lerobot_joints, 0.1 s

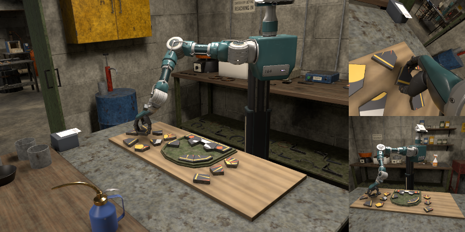R joints 75 119 -119 98 48 -60 123, 79 -686 67, 0 1 -100, -49 -87 0, 50, tips 15 15 124, 24 84 125, 6 77 125, -10 43 56, -22 42 50. Torso joints 774. Base. Camera 1536 -539 636, -95 2 -32, 4 100 -6
{"j1.pos": 74.8, "j2.pos": 119.3, "j3.pos": -119.5, "j4.pos": 98.3, "j5.pos": 48.3, "j6.pos": -59.8, "j7.pos": 122.6, "grip.pos": 52, "thumb_x.pos": 14.8, "thumb_y.pos": 14.7, "thumb_z.pos": 124.3, "index_x.pos": 24.4, "index_y.pos": 83.5, "index_z.pos": 125.3, "middle_x.pos": 5.8, "middle_y.pos": 76.7, "middle_z.pos": 125.3, "ring_x.pos": -10.0, "ring_y.pos": 43.3, "ring_z.pos": 55.6, "little_x.pos": -21.9, "little_y.pos": 41.8, "little_z.pos": 50.5, "t1.pos": 774.0, "forward.pos": 0.0, "left.pos": 0.0, "turn_left.pos": 0.0}

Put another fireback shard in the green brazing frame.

{"j1.pos": 72.4, "j2.pos": 123.4, "j3.pos": -116.9, "j4.pos": 104.3, "j5.pos": 41.7, "j6.pos": -52.8, "j7.pos": 113.2, "grip.pos": 37, "thumb_x.pos": 18.1, "thumb_y.pos": 52.8, "thumb_z.pos": 113.2, "index_x.pos": 22.0, "index_y.pos": 61.1, "index_z.pos": 121.3, "middle_x.pos": 5.9, "middle_y.pos": 59.5, "middle_z.pos": 119.2, "ring_x.pos": -10.2, "ring_y.pos": 43.6, "ring_z.pos": 55.6, "little_x.pos": -21.2, "little_y.pos": 41.0, "little_z.pos": 50.9, "t1.pos": 773.1, "forward.pos": 0.0, "left.pos": 0.0, "turn_left.pos": 0.0}
